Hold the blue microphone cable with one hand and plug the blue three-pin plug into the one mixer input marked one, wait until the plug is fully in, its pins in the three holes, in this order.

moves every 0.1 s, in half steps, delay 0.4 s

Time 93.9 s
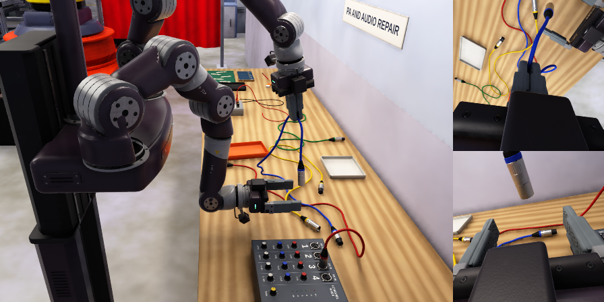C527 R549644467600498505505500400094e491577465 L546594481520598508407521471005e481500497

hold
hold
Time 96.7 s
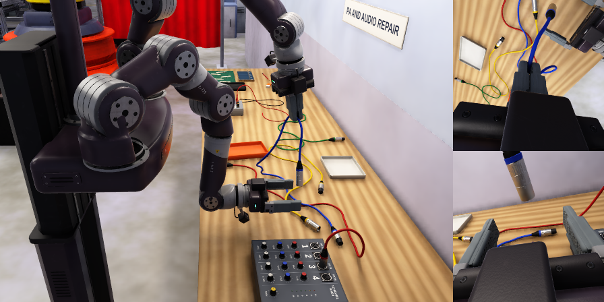C527 R549644467600501505505499400092e491574465 L546594481520598508407521471005e481500497

R501470498494510536500
R499470498494510536496
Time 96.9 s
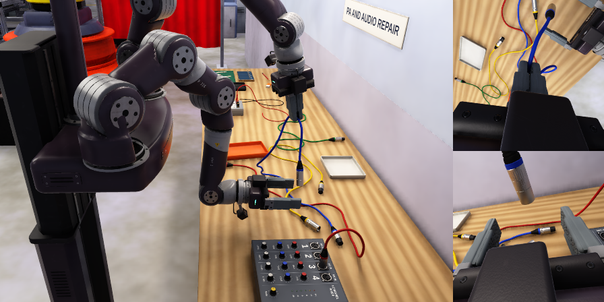C527 R549642467600509503503499400083e491566466 L546594481520598508407521471005e481500497

R496472499496510536500
R496472499496510536495
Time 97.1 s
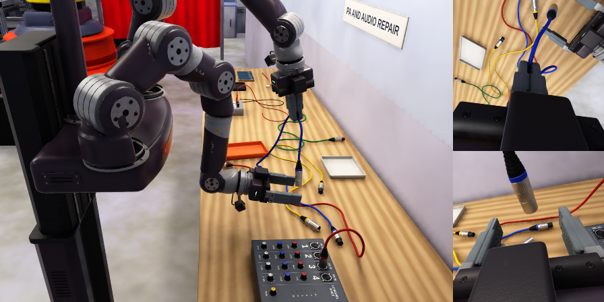C527 R549640467598521500500497400078e491556466 L546594481520598508407521471005e481500497

R496470499494510536500
R497470497494508536495
